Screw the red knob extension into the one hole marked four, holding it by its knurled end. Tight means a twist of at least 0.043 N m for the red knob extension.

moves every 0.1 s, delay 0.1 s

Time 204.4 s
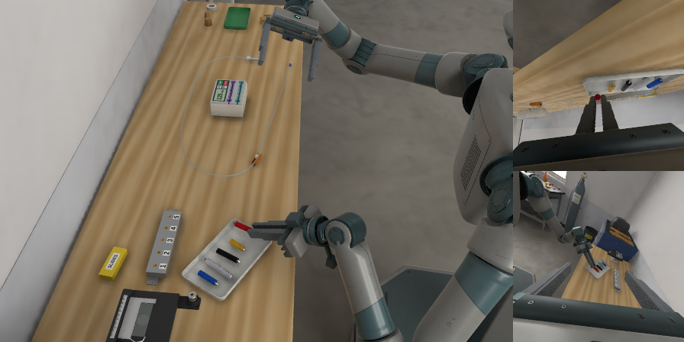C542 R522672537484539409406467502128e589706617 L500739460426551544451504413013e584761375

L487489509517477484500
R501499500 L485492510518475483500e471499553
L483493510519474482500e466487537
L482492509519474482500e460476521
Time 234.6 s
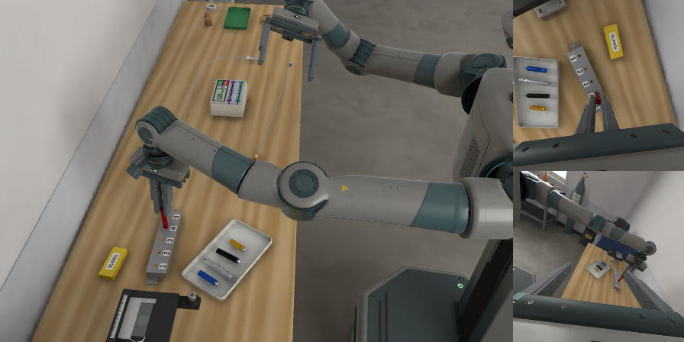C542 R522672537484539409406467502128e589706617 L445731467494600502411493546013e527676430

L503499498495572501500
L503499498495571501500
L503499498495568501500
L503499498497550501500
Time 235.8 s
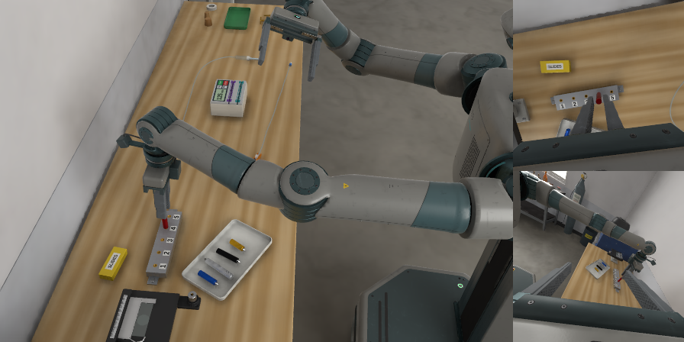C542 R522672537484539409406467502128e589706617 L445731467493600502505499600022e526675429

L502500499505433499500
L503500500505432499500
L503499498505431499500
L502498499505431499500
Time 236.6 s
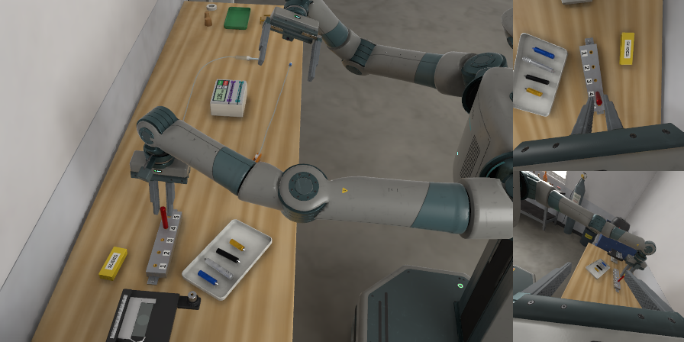C542 R522672537484539409406467502128e589706617 L445731467493600502400493498022e526677430

L502499499505431499500
L503499498505430499500
L503499498505430499500
L503500498505431499500
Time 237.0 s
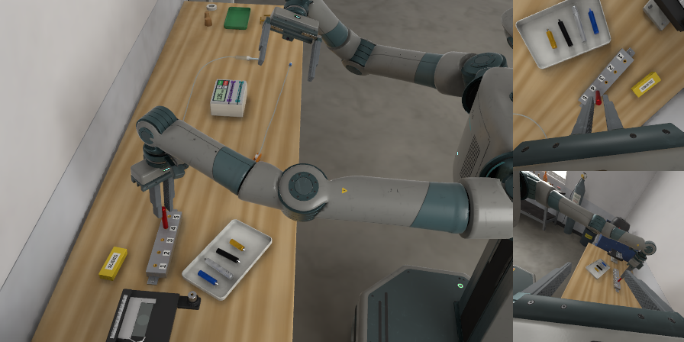C542 R522672537484539409406467502128e589706617 L445731467493600502436497423022e527677430

L502500499505431499500
Re498500499 L502499499505431499500e501502512
L502499499505431499500
L502499499505431499500
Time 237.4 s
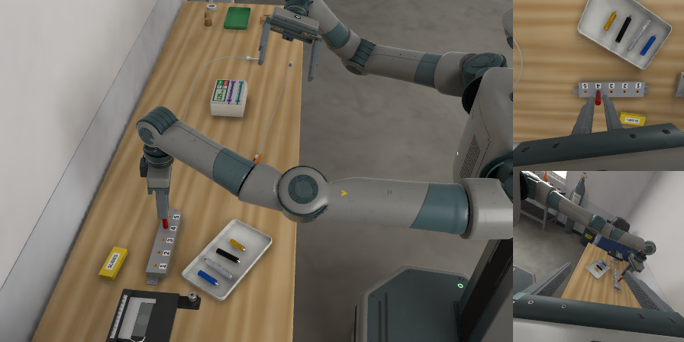C542 R522672537484539409406467502128e589706617 L445731467493600502515503401022e527679431

L502499499504431499500
L503499499505431498500
L503499499505431498500
L503499499505431499500
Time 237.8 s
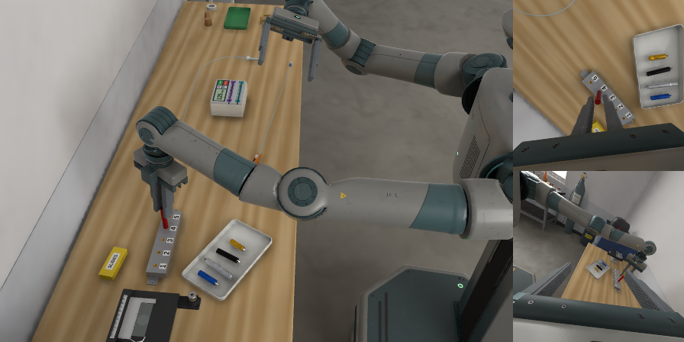C542 R522672537484539409406467502128e589706617 L445731467493600502584507446022e527680432

L502499499504431499500
L502499499504433499500
L502500499504437499500
L503500499503453499500
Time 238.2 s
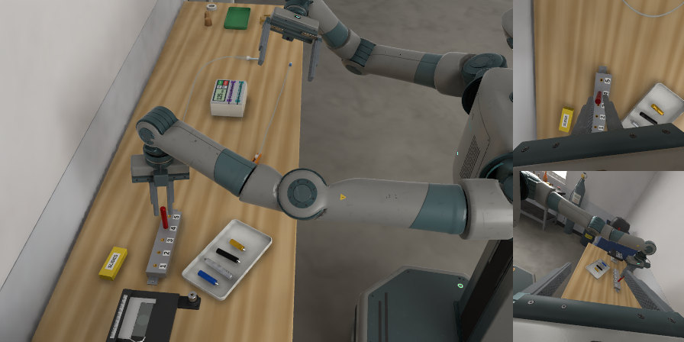C542 R522672537484539409406467502128e589706617 L445731467493600502596506527022e527680433

L503500498502472500488
L503499498501488500500
L503499498501496500500
hold
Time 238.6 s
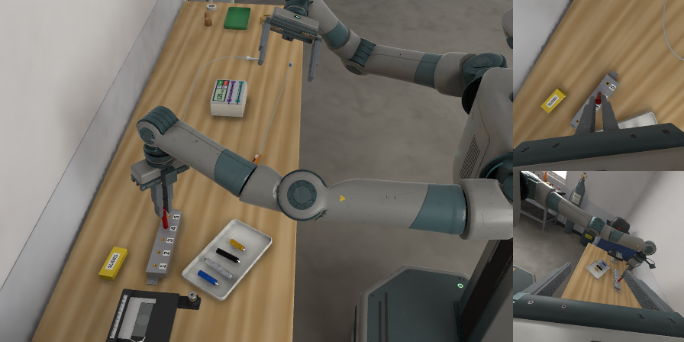C542 R522672537484539409406467502128e589706617 L445731467493600502576504565013e527681432

L503499499500503500496
L503499499498522500500
L503499499497545501500
L503499499496563501500
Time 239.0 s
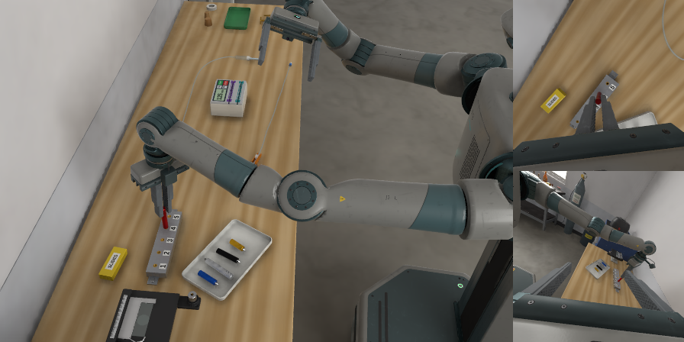C542 R522672537484539409406467502128e589706617 L445731467493600502579504561013e527681432

Re498501498 L503499498495570501500e501497506
L503499499495572502500
L503499499495572502500
L503499499495572502500
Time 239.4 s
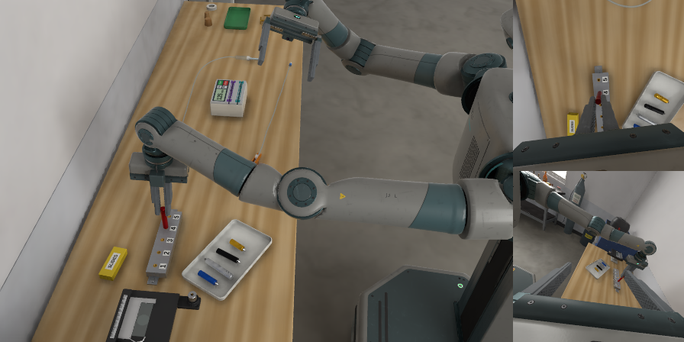C542 R522672537484539409406467502128e589706617 L445731467494600502599507487013e527680433

L504499499495572501500
L504499499495572501500
L504499499495572501500
L504499498496572501500
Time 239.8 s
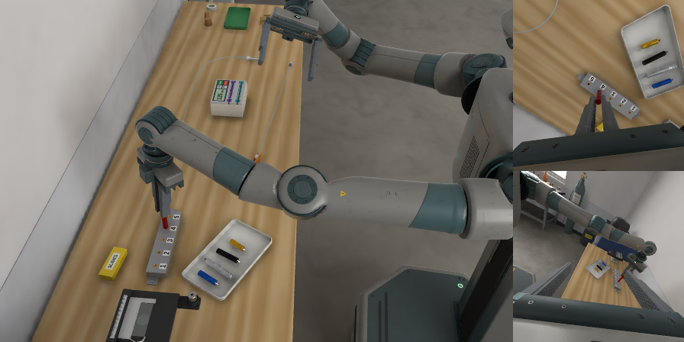C542 R522672537484539409406467502128e589706617 L445731467493600501554505416013e527679432

L504499498496573501500
L504499498495572501500
L504499498495572501500
L504499498495572501500
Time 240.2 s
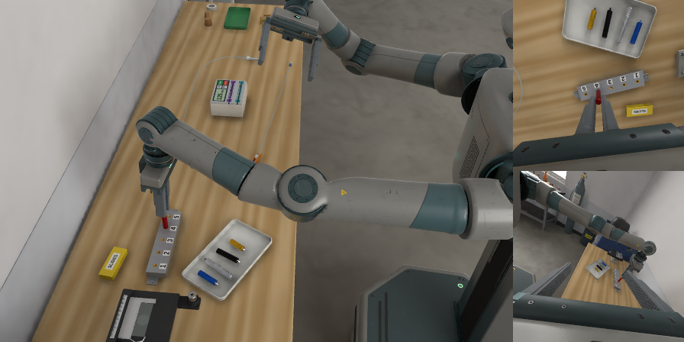C542 R522672537484539409406467502128e589706617 L445731467493600502470500405013e527678430

L504499497494572501500
L504499497494572501500
L504499497494572501500
L503499497494572501500e500498509
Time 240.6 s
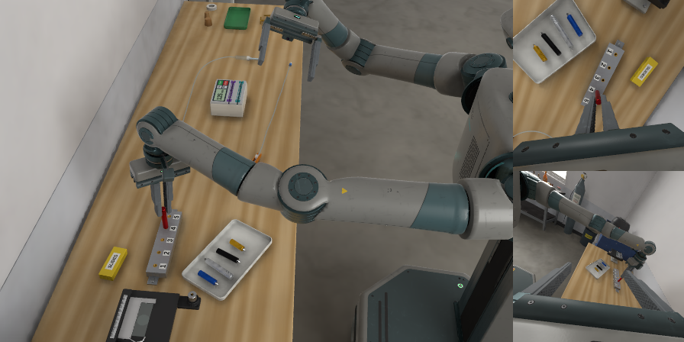C542 R522672537484539409406467502128e589706617 L445731467493600502413495452013e526677430

L503499497495572501500
L503499498495571501500
L503499498495570502500
L503499498495569502500
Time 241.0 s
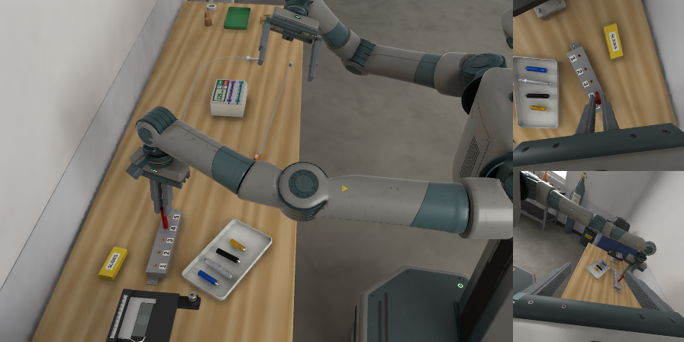C542 R522672537484539409406467502128e589706617 L445731467494600502411493546013e527676430

L503499497495569502500
L503499497495569501500
L503499498495568501500
L503499498496554501500
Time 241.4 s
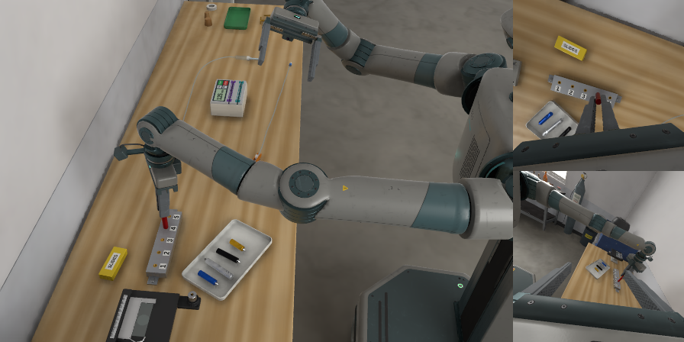C542 R522672537484539409406467502128e589706617 L445731467493600502474497597013e526676429

L503499498498532500500
hold
hold
hold
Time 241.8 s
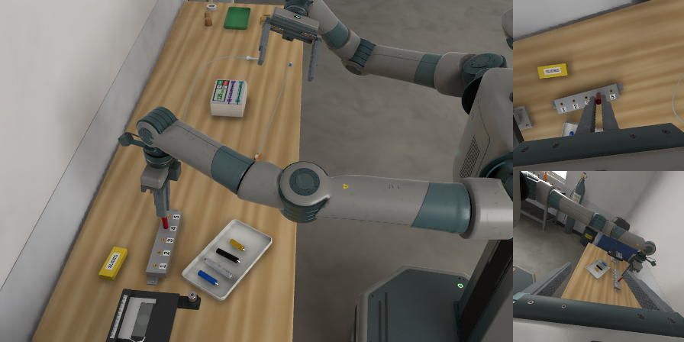C542 R522672537484539409406467502128e589706617 L445731467493600502521499598013e526675429

L503499498500498500510
L503499498501483500509
L503499498502466500500
L502499499504449499500
